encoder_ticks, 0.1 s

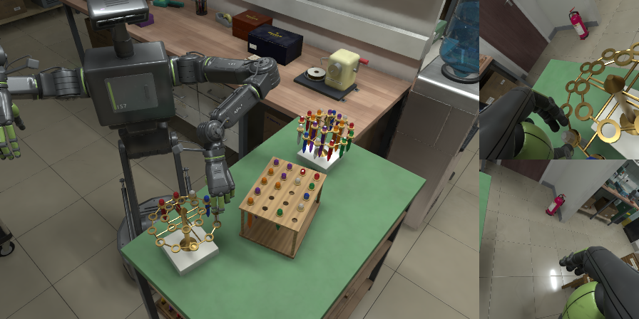R joints 129 68 -82 114 -85 98 -134, 398 -298 414, -1 1 -100, 100 0 -1, 96, tips 15 -12 123, 21 106 124, 4 106 125, -13 107 122, -28 104 102. L joints 111 46 -113 103 68 -60 67, 559 199 187, 0 -1 -100, -100 -1 0, 23, tips 15 -28 124, 24 -66 125, 6 -66 125, -10 -40 66, -21 -39 60. Torso joints 460. Base. Camera 1297 84 1067, -71 18 -68, 25 97 0
3514,2825,1110,3340,1077,3167,522,96,15,-12,123,21,106,124,4,106,125,-13,107,122,-28,104,102,3306,2570,762,3220,2821,1369,2805,23,15,-28,124,24,-66,125,6,-66,125,-10,-40,66,-21,-39,60,460,0,0,2048

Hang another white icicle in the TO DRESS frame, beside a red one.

3514,2825,1110,3340,1077,3167,522,96,15,-12,123,21,106,124,4,106,125,-13,107,122,-28,104,102,3328,2582,777,3210,2856,1349,2770,24,15,-27,124,24,-66,125,6,-66,125,-10,-40,66,-21,-39,60,460,0,0,2048
